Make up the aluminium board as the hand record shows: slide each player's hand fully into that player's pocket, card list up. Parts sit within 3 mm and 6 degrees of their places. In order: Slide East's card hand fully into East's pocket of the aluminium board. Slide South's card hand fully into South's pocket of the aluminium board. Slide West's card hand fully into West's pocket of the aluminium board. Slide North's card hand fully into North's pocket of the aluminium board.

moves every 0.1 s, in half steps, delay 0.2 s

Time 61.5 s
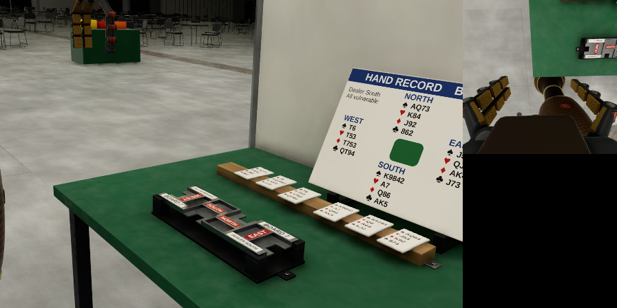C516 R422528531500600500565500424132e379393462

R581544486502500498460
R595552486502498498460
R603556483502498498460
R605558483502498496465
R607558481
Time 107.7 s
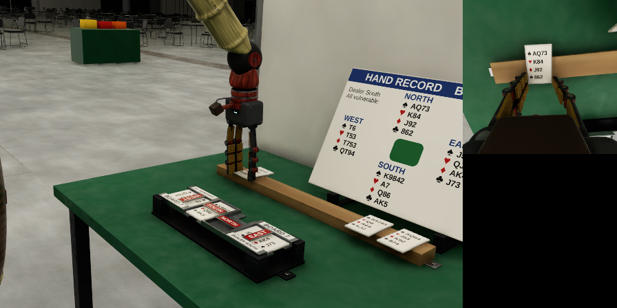C516 R510595534504600503558500418056e442454488

R516460455500568502500
R518476451500574502500
R520490451498576502500
R520494451498576502500
R518496453500576500500
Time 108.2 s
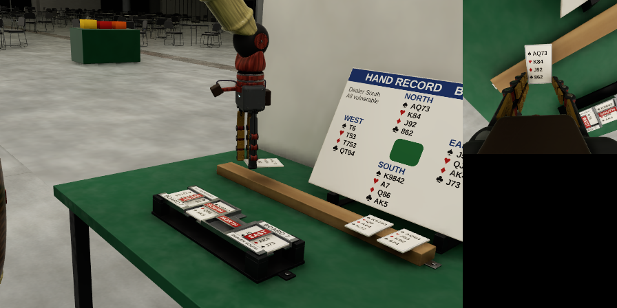C516 R513586526504600501514501401056e443448483

R516496453500576500500
R516496451500576500500
R518496451500576500500
R518498451500578500500
R516498453500578500500
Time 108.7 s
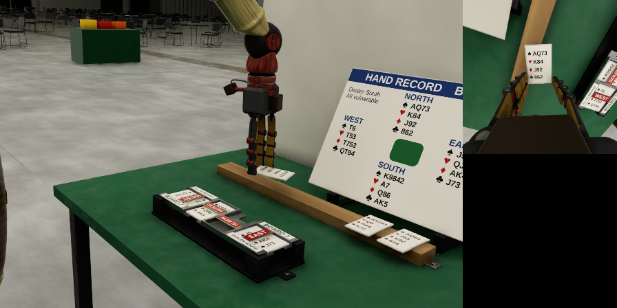C516 R519586512502600499441500419056e447448475

R516498453500576500500
R516498453500576500500
R518498453500576500500
R516498455502576500500
R516498453502576500500
